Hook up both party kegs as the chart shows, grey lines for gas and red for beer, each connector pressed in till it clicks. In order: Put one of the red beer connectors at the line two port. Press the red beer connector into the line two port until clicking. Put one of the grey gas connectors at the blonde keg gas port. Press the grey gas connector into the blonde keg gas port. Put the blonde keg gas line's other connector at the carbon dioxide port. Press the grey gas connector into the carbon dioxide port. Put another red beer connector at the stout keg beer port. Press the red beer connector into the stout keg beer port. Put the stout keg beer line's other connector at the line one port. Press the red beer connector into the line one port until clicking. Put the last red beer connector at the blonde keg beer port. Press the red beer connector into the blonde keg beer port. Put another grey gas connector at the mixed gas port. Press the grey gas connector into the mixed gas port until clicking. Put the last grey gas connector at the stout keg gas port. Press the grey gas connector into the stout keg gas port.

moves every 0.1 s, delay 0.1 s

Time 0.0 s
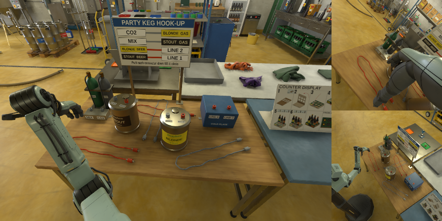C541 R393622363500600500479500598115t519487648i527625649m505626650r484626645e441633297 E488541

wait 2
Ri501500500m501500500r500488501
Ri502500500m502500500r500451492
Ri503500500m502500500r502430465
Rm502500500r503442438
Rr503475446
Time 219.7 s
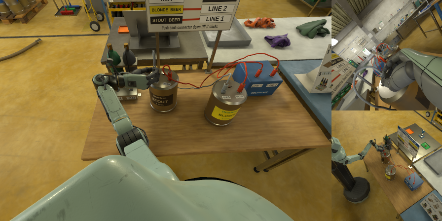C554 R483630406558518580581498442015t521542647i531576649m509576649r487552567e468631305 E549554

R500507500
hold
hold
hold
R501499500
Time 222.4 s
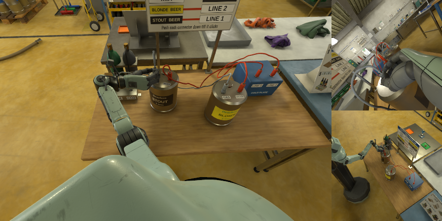C554 R483632407558519579581497442016t521541647i531577649m508576649r487552567e469631305 E549554

R503489501486495498500t501500500i500501500m500501500
R503488502486495498500i500501500m500501500
R503487502486495498500
R502487502486495498500t501501499i500499500m500500499
R502488502486495498500m500499500
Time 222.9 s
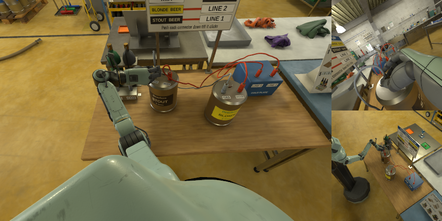C554 R484627407552538577586481452020t521539648i531579649m509578649r487552567e470633304 E549554

R502489502485495498500t500501499i500498500
R502491502485495498500t499497501i500499500m500500501r500498504
R502493502486495498500t498496502r500496513
R502496502486496498500t498500502i500497501m500497501r500497512
R502497502487496498500m500496500
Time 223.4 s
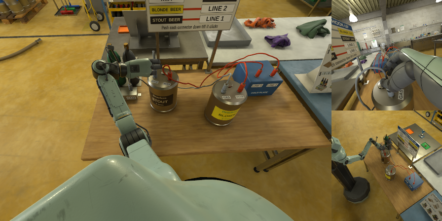C554 R485622408546557568589466468021t521537648i531577649m509578649r487549573e471632305 E549554

R501499501492497498500t499503500i499499500m500499500
Rt501512497i499494498m499494498r500501498
R500500500500500500500t500501500i500498500m500498500r500501500
Rm500499500r500500501
Ri500498501m500498501
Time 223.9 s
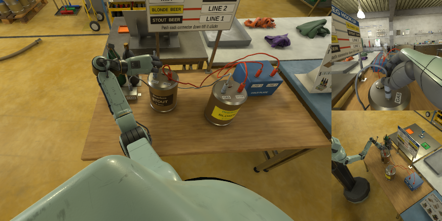C554 R485622409545564562589460477009t520544648i530572649m508572649r487549579e471631307 E549554

Ri500495500m500496501
Ri500494500m500495501
Ri500494500m500495500
Ri500494500m500494500
Rt500506499i499497499m500497499r500500499
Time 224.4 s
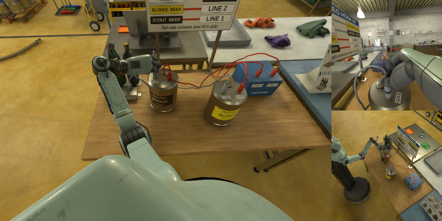C554 R485622409545564562589461476007t520540649i531566651m508567650r487549580e471631307 E549554

Rt501517496i498493497m499494497r500500497
Rt502527491i497489495m499490494r500500496
Rt501520493i499492497m499492496r500500496
Rt501515495i499495498m500493497r500500496
Rt501518494i499494498m499492496r500500497
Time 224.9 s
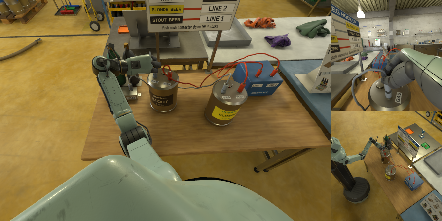C554 R485622409545564562589461476000t521545649i530560649m508564650r487549576e471631307 E549554

Rt501521492i498493497m499490495r500500497
Rt502526490i498490496m499488494r500501497
R499502498t502528488i497489495m499487493r500501497
R498504496t502529487m499486492r500501497
R498507497m499486493r500501497
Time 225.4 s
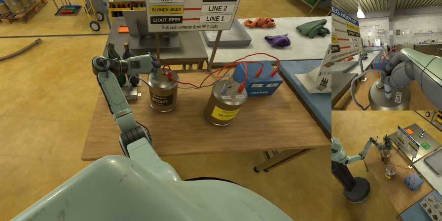C554 R485622408545564562589461476000t521546648i530558648m507563649r487549571e471631306 E549554

R498511500
R498513502r500501498
R498515502r500501499
hold
Ri498488495
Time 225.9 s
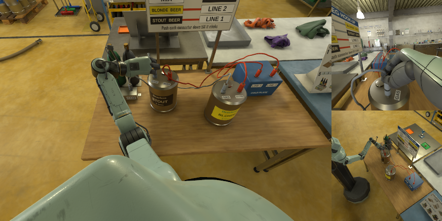C554 R484623409545563563589461476000t522548647i529560649m506564650r487551567e470631307 E549554

Rt501526489
hold
hold
R500512502
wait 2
R499511502
R499511503
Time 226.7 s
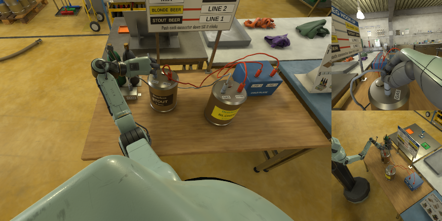C554 R484624409545563563589461476000t523550647i531560649m507565650r487551567e470631307 E549554

R499514503
R499517503
R498520503
R498518503
R498518502
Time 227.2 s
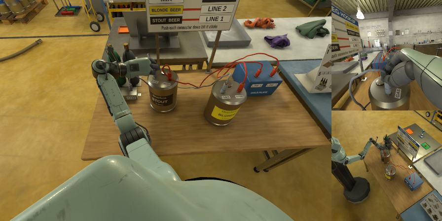C554 R483625409546563563588460475000t523550647i531561649m507566650r487551567e470631307 E549554

hold
R498513502
R499510501
R499509501
hold
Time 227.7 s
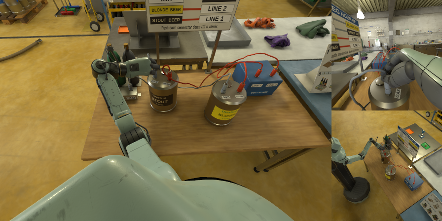C554 R483625409545563563589460476000t523551647i531561649m507566650r487551567e470631306 E549554

hold
R501504499
R502500499
R502498499
R501496499
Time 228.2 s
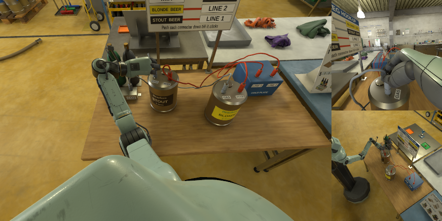C554 R484624408545564562589460477000t523550647i531561649m506565650r487551567e471632306 E549554

R501496499t499514493i498495497m501491494r500499503
Rt498495499i500510500m501507498r500497507
Rt497482501i502521502m501517500r500499509
Rt497480502i502518501m501518501r500500508
Rt498484501i499513500r500499506
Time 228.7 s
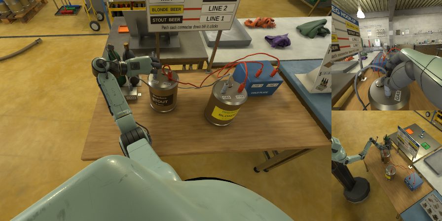C554 R485623408545564562589461476017t520539648i532575650m508576649r487549575e471632306 E549554

Rt499494501i498505500m500504500r500499503
Rt500499500i499502500
hold
R500500499
R499499498
R495496493
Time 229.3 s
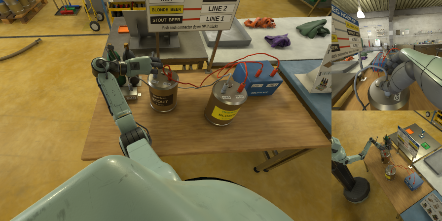C554 R484623408545564562589460476034t519529649i531582650m508583650r487548580e471632306 E549554

R491492487
R485487480
R483481476
R485468478499500500500
R490455484498500500500
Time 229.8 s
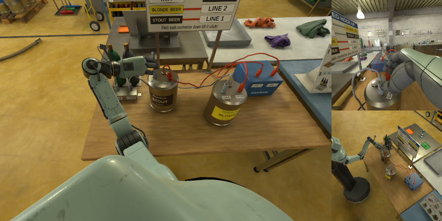C554 R479619401545564562589461477034t519529649i531582650m508583650r487548580e467633302 E549554

R495447493498500500500
R499444499498499500500
R500443502
R501443502500500499500
R501446501
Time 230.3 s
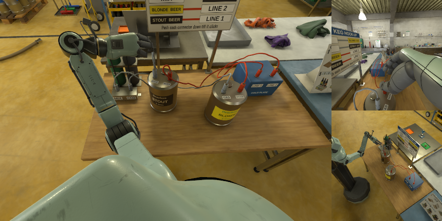C554 R475589396544567561589460479034t519529649i531582650m508583650r487548580e460621309 E549554

R500450500
R500457500502501500500
R501465500503501500500
R501474499
R500482499502500500500
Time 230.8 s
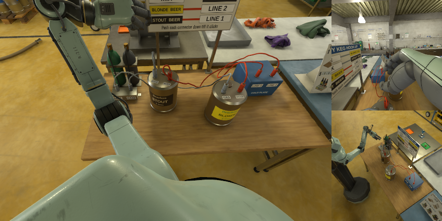C554 R476563396545565561589460477034t519529649i531582650m508583650r487548580e456604316 E549554

R500491500
hold
hold
hold
hold
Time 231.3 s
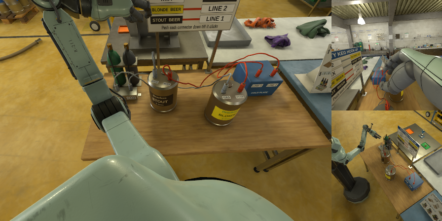C554 R476558396545564562589461477034t519529649i531582650m508583650r487548580e455601317 E549554

hold
hold
hold
hold
hold
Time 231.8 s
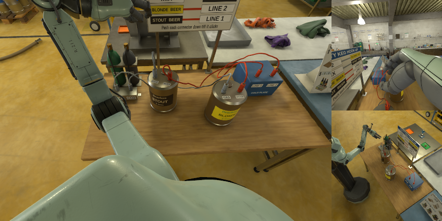C554 R476558396545564562589461477034t519529649i531582650m508583650r487548580e455601317 E549554

done
